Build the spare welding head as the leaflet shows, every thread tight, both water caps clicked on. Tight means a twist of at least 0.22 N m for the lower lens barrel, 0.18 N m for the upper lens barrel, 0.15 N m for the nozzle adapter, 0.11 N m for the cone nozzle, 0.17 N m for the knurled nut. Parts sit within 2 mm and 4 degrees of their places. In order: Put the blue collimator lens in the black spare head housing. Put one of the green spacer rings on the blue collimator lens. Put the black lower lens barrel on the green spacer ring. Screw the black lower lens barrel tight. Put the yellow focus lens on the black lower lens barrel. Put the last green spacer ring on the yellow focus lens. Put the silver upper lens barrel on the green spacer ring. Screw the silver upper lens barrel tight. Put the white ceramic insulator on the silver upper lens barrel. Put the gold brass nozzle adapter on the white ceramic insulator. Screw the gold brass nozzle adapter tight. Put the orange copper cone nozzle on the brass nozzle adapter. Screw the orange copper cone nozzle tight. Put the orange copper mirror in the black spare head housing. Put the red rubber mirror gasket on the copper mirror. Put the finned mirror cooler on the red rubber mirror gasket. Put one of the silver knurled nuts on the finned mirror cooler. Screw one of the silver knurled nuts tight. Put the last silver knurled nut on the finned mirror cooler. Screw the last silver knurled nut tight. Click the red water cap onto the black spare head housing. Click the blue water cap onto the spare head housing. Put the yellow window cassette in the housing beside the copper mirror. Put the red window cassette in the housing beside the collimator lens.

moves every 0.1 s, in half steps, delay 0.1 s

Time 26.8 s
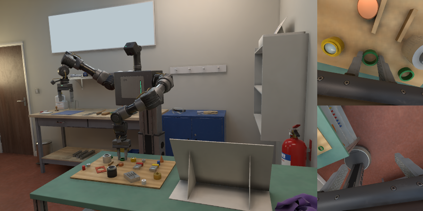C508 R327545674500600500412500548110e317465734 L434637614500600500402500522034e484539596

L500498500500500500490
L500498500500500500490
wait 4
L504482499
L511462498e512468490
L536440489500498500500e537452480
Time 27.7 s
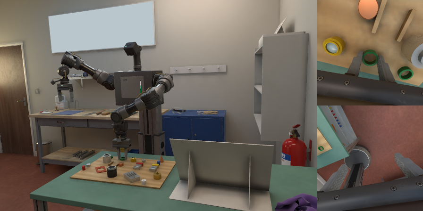C508 R327545674500600500412500548110e317465734 L434635614500600500402500522034e485538595

L566428481e565440475
L597430473
L617440467
L628454462502498499500
L628462462
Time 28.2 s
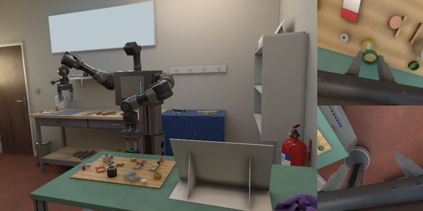C508 R327545674500600500412500548110e317465734 L454619608499600500402500521034e503526590

L630468461
L631472463499498498500
L632476461e642470531
L631478463500498500500
L632480461502498499500
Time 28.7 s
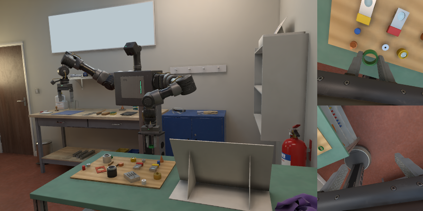C508 R327545674500600500412500548110e317465734 L486612598500600499402500519034e537519593

L632482461
L634486460499496498500
L632486461
L632488461
L631488463500498500500
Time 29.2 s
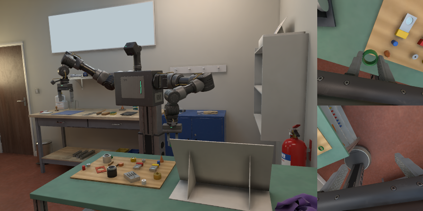C508 R327545674500600500412500548110e317465734 L518608589500600500402500517034e567516608

L631490460
L631492460
L632492461499498498500
L632492461
L632494461499498498500
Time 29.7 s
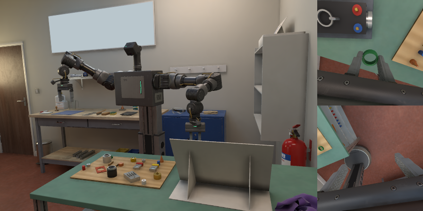C508 R327545674500600500412500548110e317465734 L550606579499600500401499516034e584517624

L632498461499498498500
L631500460
L631502460499498498500
L631508460501498497500e481494472
L627514460501498497500
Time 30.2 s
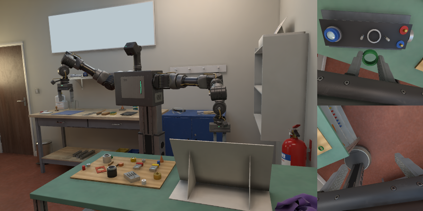C508 R327545674500600500412500548110e317465734 L583606570499600500401499514034e587518628

L611518461
L590528470
L558530479
L532530486
L512520492499500498500
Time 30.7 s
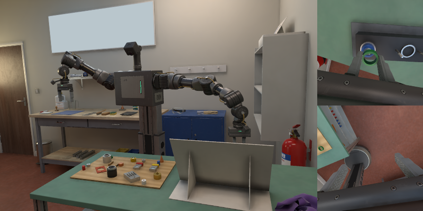C508 R327545674500600500412500548110e317465734 L605612563500600500401500513034e575521615

L503510498
hold
hold
hold
L498504501
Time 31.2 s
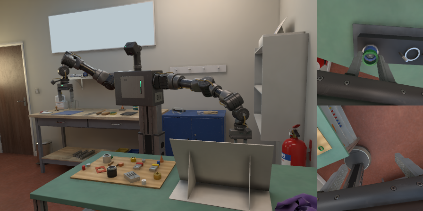C508 R327545674500600500412500548110e317464734 L606614563500600500401500513034e573524613

L498508501
L499514503
L501516502
L500512500
hold
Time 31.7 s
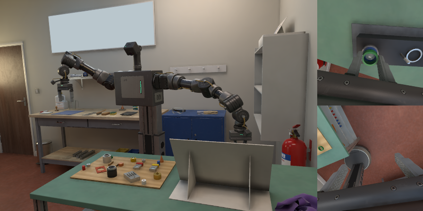C508 R327545674500600500412500548110e317464734 L606616563500600500401500513034e573525613

hold
hold
L500500500500500500512
hold
hold
hold
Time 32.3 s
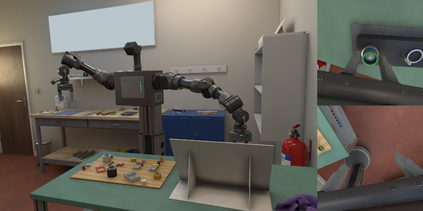C508 R327545674500600500412500548110e317464734 L606617563500600500401500513046e572526613

L500496500
L498480501
L493462500500498500500
L467442500
L435434499500496500500
L398438497500496500500
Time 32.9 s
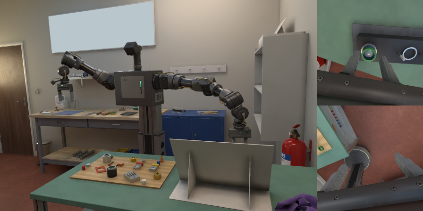C508 R327545674500600500412500548110e317464734 L604611563500600500401500512046e575521615

L378454496500494500503
L365472495501494502500
L362484494501492502505
L361492495501492502500
Re500500500 L359496496501492502503e469488468
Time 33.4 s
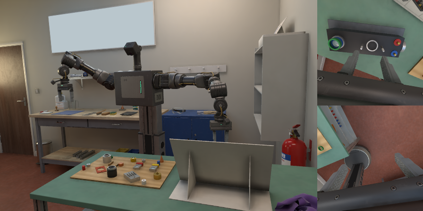C508 R327545674500600500412500548110e317464734 L576600562500600499400500508051e580515620

L359500496501492502500
L359502496501490502503
L359506496501490502500
Re500500500 L364508496501490502504e433488448
L362508494500492500500e427486447
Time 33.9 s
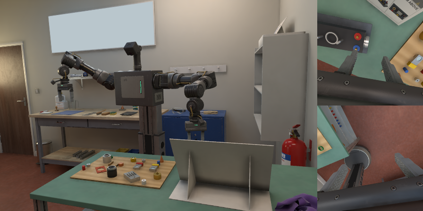C508 R327545674500600500412500548110e317464734 L542600561500600500400500500057e570514610

L365508495500492500503e417488446
L364510496500492500500e414502449
L364512496501490502503e406500451
L364514496501490502500e400502456
L362512494500492500500
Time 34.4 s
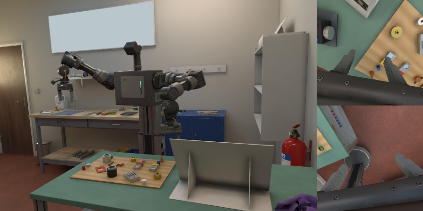C508 R327545674500600500412500548110e317464734 L508603559500600500400500492067e550512598

L365514495500492500500
L362516497500492500500
L364518496500492500500
L364520496498492501500
L365522495498492501500
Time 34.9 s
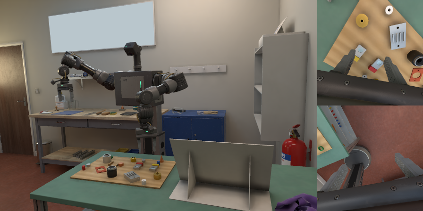C508 R327545674500600500412500548110e317465734 L475606558501600500401501485067e521515590

L365524495498492501500
L368528495500494500500
L374534496500494500500
L388540497
L411544496498496501500
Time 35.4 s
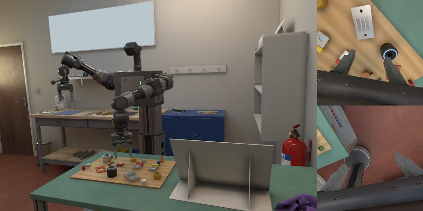C508 R327545674500600500412500548110e317465734 L442613557500600501402501479067e487522592

L445542496
L472534497
L492520498
L499508498
hold
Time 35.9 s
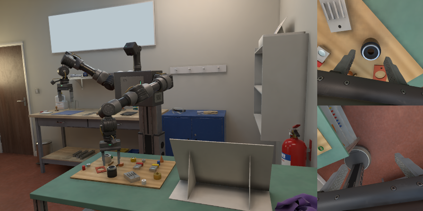C508 R327545674500600500412500548110e317465734 L429622557500600500403500477067e466531601

hold
hold
L499514498
L499528496500498500500
L499546496
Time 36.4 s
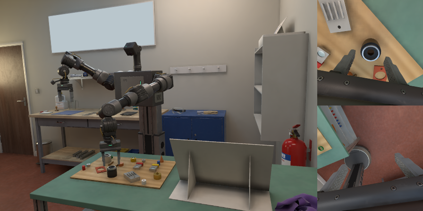C508 R327545674500600500412500548110e317465734 L429622556500600500403500477067e465532602

L499550496
L497546499
L499534498
L500518500
L502508499
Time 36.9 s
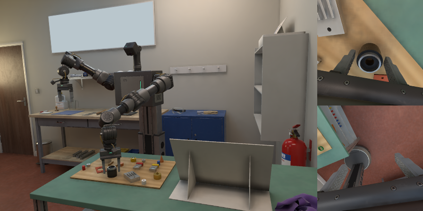C508 R327545674500600500412500548110e317465734 L429633556500600500403500476067e459542609

hold
L500500500500500500460
L500500500500502500460
L500500500500502500460
L502500499500500500460
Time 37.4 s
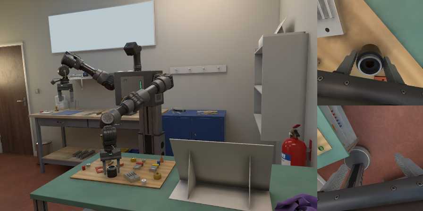C508 R327545674500600500412500548110e317465734 L429634556500600500403500477053e459543609

L500500500500500500490
L500500500500500500490
L500500500500500500490
hold
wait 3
L506484501500494500500
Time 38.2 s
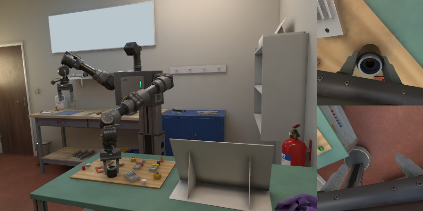C508 R327545674500600500412500548110e317465734 L429634556500600500403500477052e459543609

L516470502500488500500e530462469
L539456501500478500500e583440437
L560452504500472500500
L580448503500464500500
L603452504501454502500
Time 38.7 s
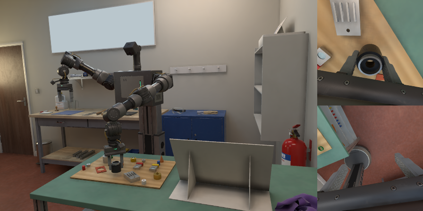C508 R327545674500600500412500548110e317464734 L437626556500600499407500462052e472534599

L621458507501440502500e660464456
L630462506501432502500e651460468
L632466509502428499500e639462486
L637472509502422499500e635466498
L635474510503418501500e628472505
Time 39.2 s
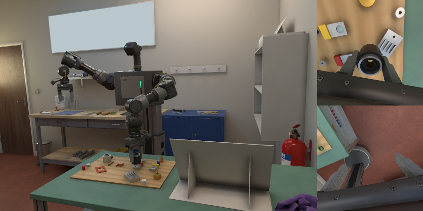C508 R327545674500600500412500548110e317465734 L466616557500600499439499421052e509525589

L636476507503416501500e621476514
L634478508503416501500e617478522
L634478508502414499500e611478531
L634480508502412499500
L633480506500410500500
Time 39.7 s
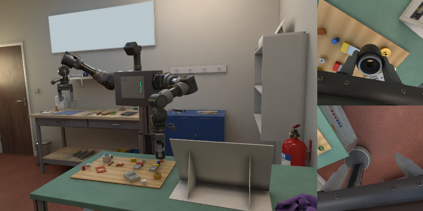C508 R327545674500600500412500548110e317465734 L499611558500600500507500400052e539519594

L636484507500410500500
L636480507500410500500
L633480506500410500500e582482549
L633482506500410500500
L632484505500412500500
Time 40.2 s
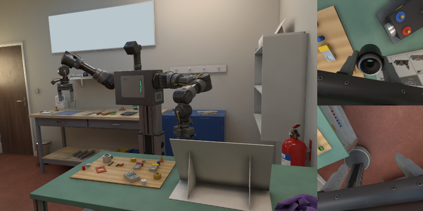C508 R328545674500600500412500548110e317464734 L532606560500600499574500433052e563517605

L633484506502414499500
L635486505502416499500
L635488505500420500500
L636490507500422500500
L634492508499426498500
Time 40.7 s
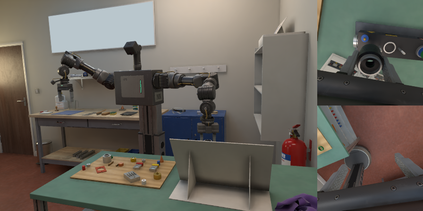C508 R327545674500600500412500548110e317464734 L565603561499600500600501498052e577516616

L633496506499430498500
L632500505499434498500
L625506505499440498500
L608518504502452499500
L585526502502464499500e459522460
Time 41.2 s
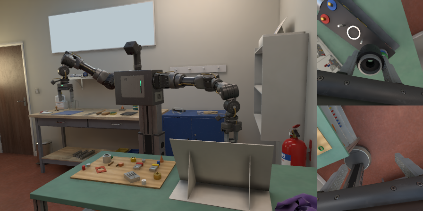C508 R327545674500600500412500548110e317464734 L596603563499600500585501552052e580518619

L552528499499478498500e466528470
L526522500498488497500e484522487
L510512501499494498500e490510492
hold
hold
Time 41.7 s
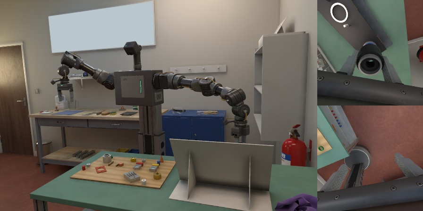C508 R327545674500600500412500548110e317464734 L606609563500600500576500564052e573523613

L497498499500500500500
hold
hold
L500502500
L500508500
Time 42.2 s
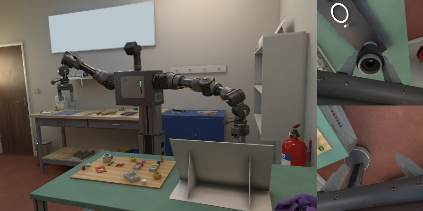C508 R327545674500600500412500548110e317464734 L606609563500600500576500565052e573523613

L498516501
L498524501
L500528500
L500530500
L500522500
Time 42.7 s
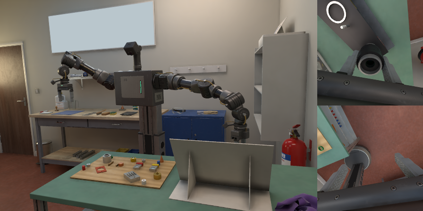C508 R327545674500600500412500548110e317464734 L606614563500600500576500565052e572526612

L500510500
L500502500
L500502500
L500506500
L500508500
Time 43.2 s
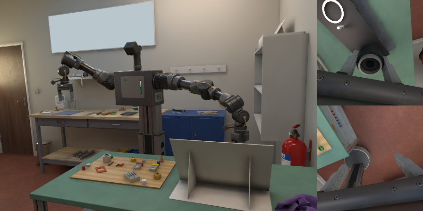C508 R327545674500600500412500548110e317464734 L606617563500600500576500564052e571528612

L500508500
hold
hold
hold
L500502500500546500500
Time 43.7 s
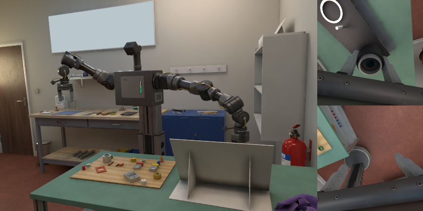C508 R327545674500600500412500548110e317464734 L606618563500600500576500565052e570529611

L500502500500592500500
L498502501500622500500
L498502501500622500500
L498502501500624500500
L498502501500624500500
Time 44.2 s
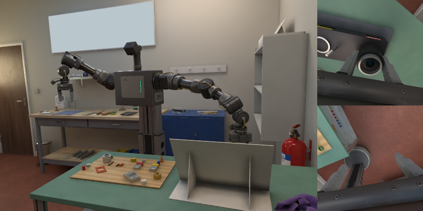C508 R327545674500600500412500548110e317464734 L606618563500600500600500490052e572527613

L498502501500622500500e501500502
L498502501500622500500
L498502501500624500500
L498502501500624500500e501500502
L498502501500622500500
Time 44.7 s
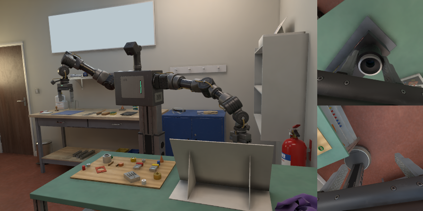C508 R327545674500600500412500548110e317464734 L606618563500600500542500409052e573525613

L498502501500624500500e499506498
L498502501500624500500
L498502501500622500500e500502500
L500502500500622500500
L500502500500622500500e498504501
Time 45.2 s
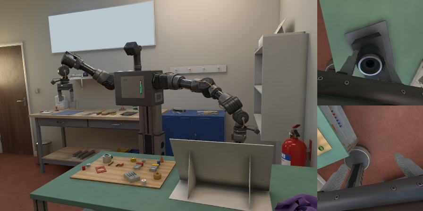C508 R327545674500600500412500548110e317464734 L606618563500600500443500418052e573525613

L500502500500624500500
L500502500500624500500e498504501
L500502500500624500500
L500502500500624500500e498504501
L500502500500624500500
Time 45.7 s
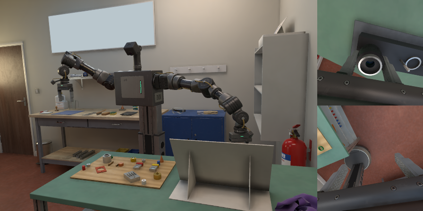C508 R327545674500600500412500548110e317464734 L606618563500600500400500507052e573525613

L500502500500624500500e500504500
L500502500500624500500
L500502500500616500500
L500502500500584500500
L500502500500544500511
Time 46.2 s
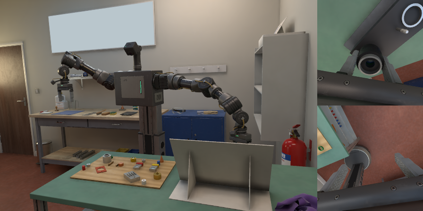C508 R327545674500600500412500548110e317465734 L606618563500600500452500588052e573525613

L500502500500516500500
L500502500
hold
L500498500500490500500
L500498500500450500500
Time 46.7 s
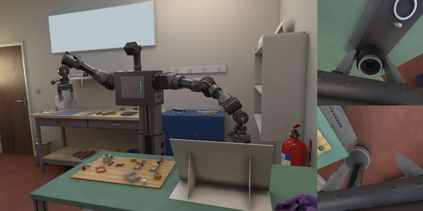C508 R327545674500600500412500548110e317465734 L606618563500600500463500593063e573524613

L500500500500406500500
L500500500500378500500
L498500501500372500500
L498500501500370500500
L498500501500372500500
